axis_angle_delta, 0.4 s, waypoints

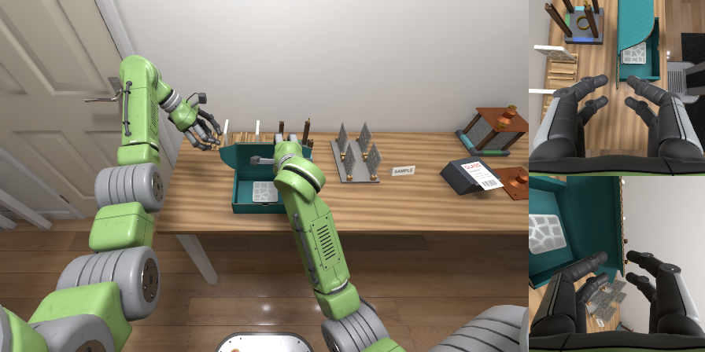R 587 -49 1067, 85 6 -53, 53 -4 85, 26, tips 18 -21 146, 18 21 147, -18 21 146, -18 -20 147. L 664 162 1037, 0 -56 -83, -100 0 0, 25, tips 18 21 147, 18 -21 146, -18 -21 147, -18 21 147. Base. Head 0 52. Camera 109 2 1553, 62 0 -78, 0 -100 0

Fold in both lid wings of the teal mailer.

right position: 1.7 -7.6 0.5; rotation: 0.46 0.87 0.17 28.6; gripper: 2.6; thumb: 0.0 0.0 0.0; index: 0.0 0.0 0.0; middle: 0.0 0.0 0.0; ring: 0.0 0.0 0.0
left position: 0.1 0.0 0.0; gripper: 2.5; thumb: 0.0 0.0 0.0; index: 0.0 0.0 0.0; middle: 0.0 0.0 0.0; ring: 0.0 0.0 0.0
base: 0.0 0.0 0.0
